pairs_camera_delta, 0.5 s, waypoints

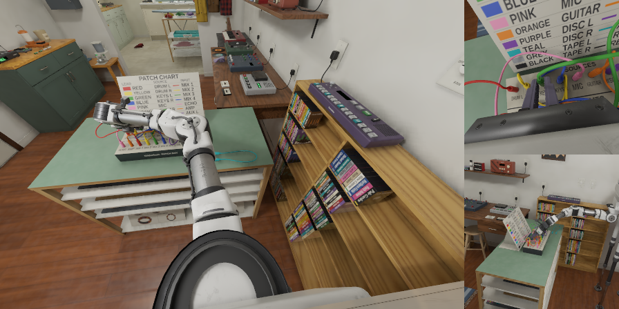R -462 -139 768, -9 2 100, 99 -10 9, 13. Base. Camera 1357, 0 -66 -75

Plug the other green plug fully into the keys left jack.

position x=-1 y=-1 z=+2 rotation rx=-1.0 ry=+0.0 rz=+0.0 grip=-13 | base forward=+0 left=+0 turn_left=+0.0
